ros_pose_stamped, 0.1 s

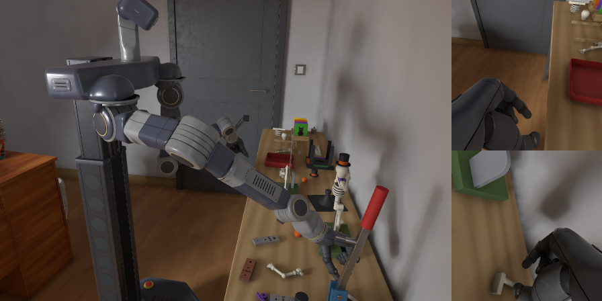R 713 -271 66, 32 -32 -89, 79 60 7, 13, tips 15 27 124, 16 66 126, 6 43 74, -10 40 66, -21 39 60. L 367 437 106, 55 16 -82, 45 -88 13, 11, tips 15 -28 124, 15 -65 126, 6 -43 74, -10 -40 66, -21 -38 59. Base. Camera 520 -967 648, -16 92 -35, 98 18 1
right_pose: {position: {x: 0.7133, y: -0.2708, z: 0.0661}, orientation: {x: 0.439, y: 0.868, z: -0.074, w: 0.221}}
right_gripper: {position: 0.0125}
right_thumb: {thumb_x: 0.0152, thumb_y: 0.0271, thumb_z: 0.1245}
right_index: {index_x: 0.0156, index_y: 0.0661, index_z: 0.1257}
right_middle: {middle_x: 0.0063, middle_y: 0.0432, middle_z: 0.0744}
right_ring: {ring_x: -0.0097, ring_y: 0.0400, ring_z: 0.0663}
right_little: {little_x: -0.0213, little_y: 0.0389, little_z: 0.0599}
left_pose: {position: {x: 0.3669, y: 0.4365, z: 0.1060}, orientation: {x: -0.923, y: -0.242, z: -0.300, w: 0.007}}
left_gripper: {position: 0.0109}
left_thumb: {thumb_x: 0.0151, thumb_y: -0.0283, thumb_z: 0.1244}
left_index: {index_x: 0.0152, index_y: -0.0652, index_z: 0.1258}
left_middle: {middle_x: 0.0062, middle_y: -0.0431, middle_z: 0.0738}
left_ring: {ring_x: -0.0099, ring_y: -0.0400, ring_z: 0.0657}
left_little: {little_x: -0.0213, little_y: -0.0385, little_z: 0.0592}
base: {forward: 0.0000, left: 0.0000, turn_left: 0.000}

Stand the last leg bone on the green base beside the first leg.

right_pose: {position: {x: 0.7194, y: -0.2760, z: 0.0561}, orientation: {x: 0.391, y: 0.877, z: -0.099, w: 0.261}}
right_thumb: {thumb_x: 0.0153, thumb_y: 0.0271, thumb_z: 0.1245}
right_index: {index_x: 0.0155, index_y: 0.0661, index_z: 0.1257}
right_middle: {middle_x: 0.0063, middle_y: 0.0433, middle_z: 0.0746}
right_ring: {ring_x: -0.0097, ring_y: 0.0400, ring_z: 0.0666}
right_little: {little_x: -0.0211, little_y: 0.0389, little_z: 0.0600}
left_pose: {position: {x: 0.3670, y: 0.4365, z: 0.1057}, orientation: {x: -0.923, y: -0.242, z: -0.300, w: 0.007}}
left_gripper: {position: 0.0111}
left_thumb: {thumb_x: 0.0152, thumb_y: -0.0278, thumb_z: 0.1243}
left_index: {index_x: 0.0158, index_y: -0.0653, index_z: 0.1258}
left_middle: {middle_x: 0.0061, middle_y: -0.0433, middle_z: 0.0737}
left_little: {little_x: -0.0207, little_y: -0.0387, little_z: 0.0586}
